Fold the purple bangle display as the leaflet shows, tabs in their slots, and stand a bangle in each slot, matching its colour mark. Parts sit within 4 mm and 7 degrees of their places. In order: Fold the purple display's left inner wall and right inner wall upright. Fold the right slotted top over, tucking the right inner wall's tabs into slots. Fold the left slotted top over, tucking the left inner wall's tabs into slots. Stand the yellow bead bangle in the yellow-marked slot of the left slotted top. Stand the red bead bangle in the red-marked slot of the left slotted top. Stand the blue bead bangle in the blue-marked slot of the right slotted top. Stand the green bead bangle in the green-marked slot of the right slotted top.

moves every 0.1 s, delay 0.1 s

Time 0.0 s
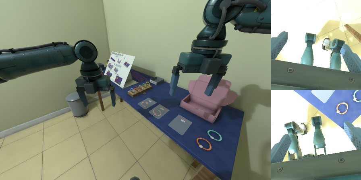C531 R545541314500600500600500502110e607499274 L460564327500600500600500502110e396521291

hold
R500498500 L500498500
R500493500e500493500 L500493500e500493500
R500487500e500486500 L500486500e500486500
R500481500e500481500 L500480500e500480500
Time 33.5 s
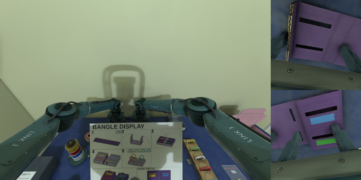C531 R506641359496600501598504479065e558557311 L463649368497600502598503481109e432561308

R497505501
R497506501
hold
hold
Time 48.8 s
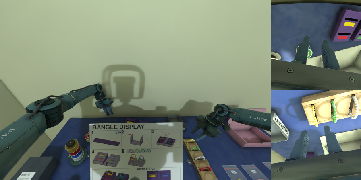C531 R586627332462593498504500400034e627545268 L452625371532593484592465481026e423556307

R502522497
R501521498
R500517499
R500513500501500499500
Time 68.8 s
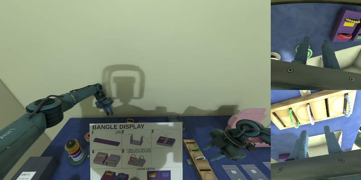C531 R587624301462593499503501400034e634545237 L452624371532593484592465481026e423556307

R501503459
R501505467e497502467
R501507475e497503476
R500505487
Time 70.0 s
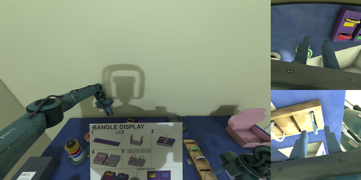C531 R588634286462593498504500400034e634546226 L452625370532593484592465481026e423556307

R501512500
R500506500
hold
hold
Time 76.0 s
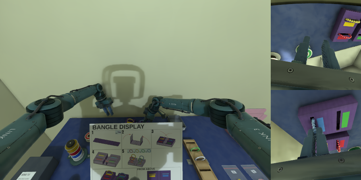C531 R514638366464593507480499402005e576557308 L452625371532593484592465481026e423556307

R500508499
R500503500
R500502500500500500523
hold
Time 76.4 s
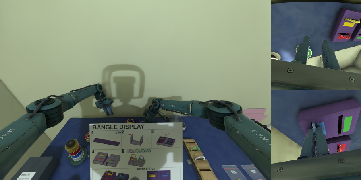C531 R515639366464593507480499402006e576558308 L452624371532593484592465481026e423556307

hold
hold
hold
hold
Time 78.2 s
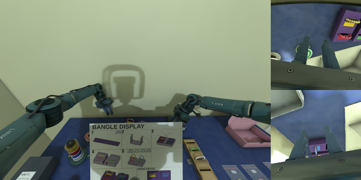C531 R563624353463593502493500400034e611547289 L452624371532593484592465481026e423555307

R549497479500495500500
R544498473500496500500
R533500463500496500500
R522502455499496500500e522495461
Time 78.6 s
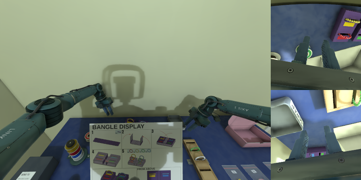C531 R583623343462593501499501400034e621547277 L452624370532593484592465481026e423555307

R511503455499497500500e518495464
R504504460500498500500
R501507468
R500508477
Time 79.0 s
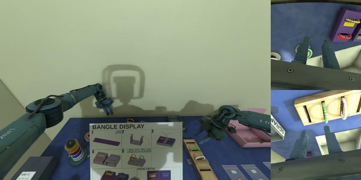C531 R587625325463593500503501400034e629545261 L452624371532593484592465481026e423556307

R500506487
hold
hold
hold
R500508499499499500500
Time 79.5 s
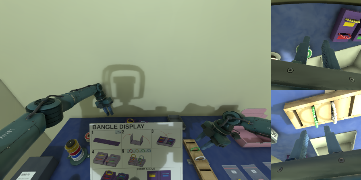C531 R587627320463593499503501400034e631546256 L452624371532593484592465481026e423555307

R499517498
R499522498
R500521499
R500517499
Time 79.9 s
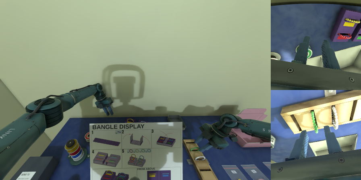C531 R587633320463593498504500400034e630547258 L452624371532593484592465481026e423555307

R500512499
R500506500
hold
hold
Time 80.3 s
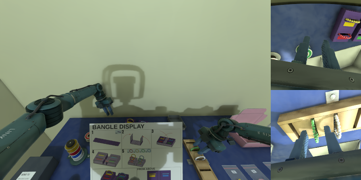C531 R587638320463593498504500400034e629549260 L452624371532593484592465481026e423555307

R500500500500500500466
hold
hold
hold
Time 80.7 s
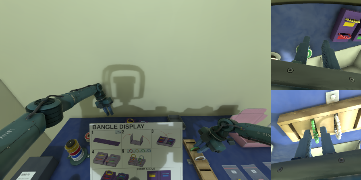C531 R587638320463593498504500400011e629549260 L452624371532593484592465481026e423555307

hold
hold
hold
hold
R500487500
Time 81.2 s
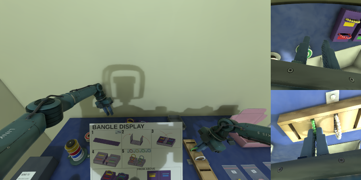C531 R587638320463593498504500400005e629549260 L452624371532593484592465481026e423555307

R500474502
R500463510
R499460520e499489506
R498470535
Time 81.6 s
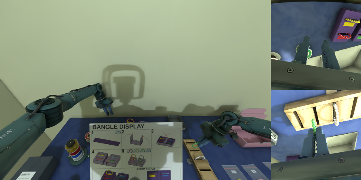C531 R587627322463593498504500400005e630547258 L452624371532593484592465481026e423555307

R496483547
R489495550
R480499547
R466501534
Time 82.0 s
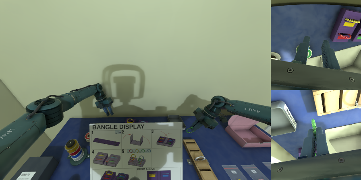C531 R582620343462593497505499400005e622546276 L452624370532593484592465481026e423556307

R454500521501501499500e479498530
R448501512501503499500
R446500509501504500500
R445500507500505501500
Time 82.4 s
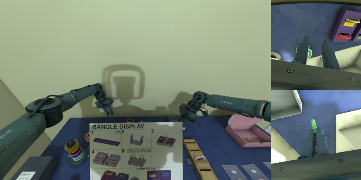C531 R561620350463593499501499400005e613545287 L452624371532593484592465481026e423555307

R446500507500506501500
R446501507500506500500
R446502507501505500500e471496524
R447506507501505500500
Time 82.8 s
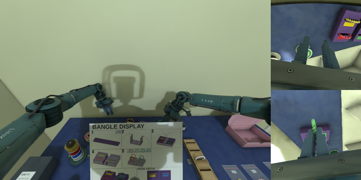C531 R538620353463593502493499400005e602544297 L452624371532593484592465481026e423555307

R448509507500505500500
R455513505500505500500
R462513505501506500500
R470513504501506501500
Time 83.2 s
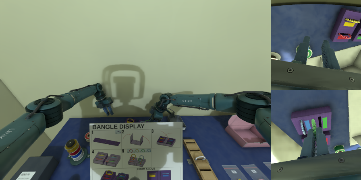C531 R520625355463593504486499401005e592545303 L452624371532593484592465481026e423555307

R477510504500505501500
R487506502500503500500
hold
hold
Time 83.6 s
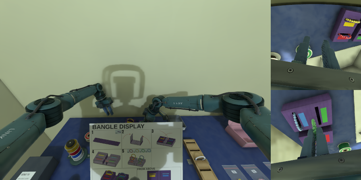C531 R512628356463593507480499402005e584548306 L452624370532593484592465481026e423555307

hold
hold
hold
R500501495498500501500
R499502490497500501500
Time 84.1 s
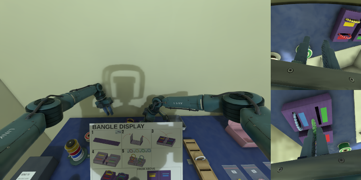C531 R512628356463593507480499402005e584548307 L452624371532593484592465481026e423555307

R499504492
R499505497499500500500
R500506499
R500507500
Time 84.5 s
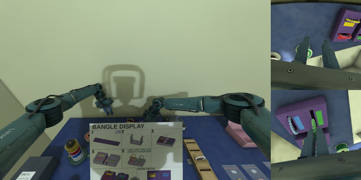C531 R512630353463593504480496402005e584549306 L452624371532593484592465481026e423555307

R500510500
R500513500
R500515500
R500515500
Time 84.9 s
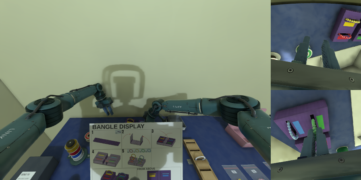C531 R512635353463593504480496402005e583552306 L452624371532593484592465481026e423555307

R500512499
R500507500
R500504500
R500501500500500500523
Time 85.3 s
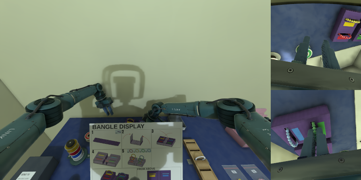C531 R512639353463593504480496402005e582554306 L452624371532593484592465481026e423555307

hold
hold
hold
hold
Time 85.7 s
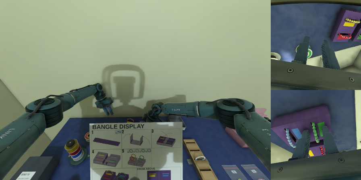C531 R512639353463593504480496402028e582555306 L452624371532593484592465481026e423555307

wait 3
R500486500
R502470500
R507460499e514474497
R513461497499500500522e517474495 Le501498500
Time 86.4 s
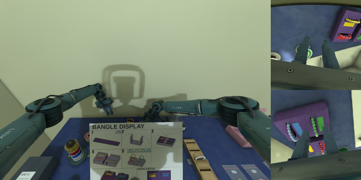C531 R512633353463593504480496402028e584551306 L452624370532593484592465481026e423555307

R516465497
R517473496
R515479497
R512485497
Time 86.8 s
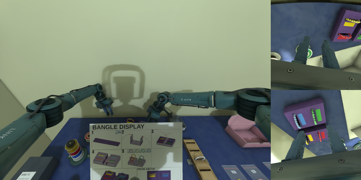C531 R518619352463593504480496402048e592542303 L452625370532593484592465481026e423555307

R507492498
hold
hold
hold
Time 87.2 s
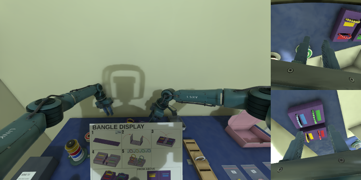C531 R522614351463593504480496402050e595540301 L452624371532593484592465481026e423555307

R500500500
hold
hold
hold
